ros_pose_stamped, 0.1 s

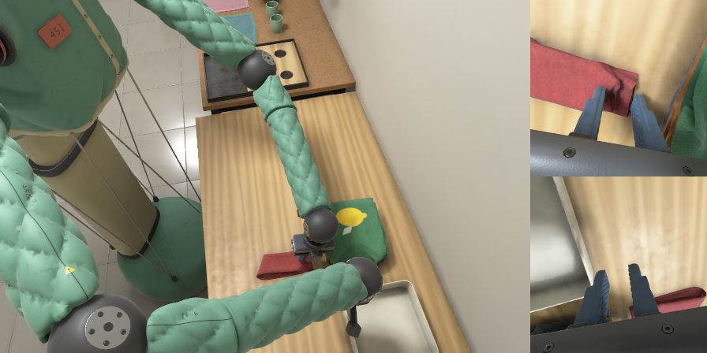R 820 -328 119, -16 -7 -99, -90 -40 17, 24. L 726 -178 35, -13 -5 -99, 92 36 -14, 30. Base. Camera 761 -579 1073, -18 53 -83, 97 23 -6
right_pose: {position: {x: 0.8202, y: -0.3278, z: 0.1193}, orientation: {x: 0.835, y: -0.543, z: -0.048, w: 0.071}}
right_gripper: {position: 0.0235}
left_pose: {position: {x: 0.7263, y: -0.1781, z: 0.0348}, orientation: {x: -0.563, y: -0.824, z: 0.057, w: 0.042}}
left_gripper: {position: 0.0299}
base: {forward: 0.0000, left: 0.0000, turn_left: 0.000}

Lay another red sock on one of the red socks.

right_pose: {position: {x: 0.8200, y: -0.3276, z: 0.1195}, orientation: {x: 0.835, y: -0.543, z: -0.048, w: 0.071}}
left_pose: {position: {x: 0.7368, y: -0.1735, z: 0.0400}, orientation: {x: -0.564, y: -0.825, z: 0.028, w: 0.019}}
